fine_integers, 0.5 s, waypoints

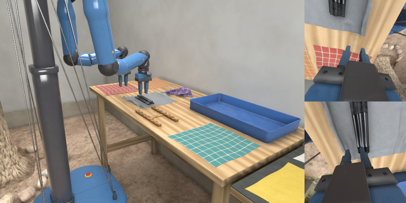R 425 -37 77, 0 0 -100, 100 0 0, 30. L 383 162 86, 0 1 -100, -100 0 0, 30. Base. Camera -265 -1200 478, 52 79 -32, 84 -54 1
42527,-3727,7734,-22193,-22177,-3,3012,38306,16213,8611,-22137,22154,110,3002,0,0,0

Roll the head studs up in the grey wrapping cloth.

37533,-10071,8070,-22199,-22186,16,2712,37150,11591,8185,-22152,22174,88,2703,11,8,0
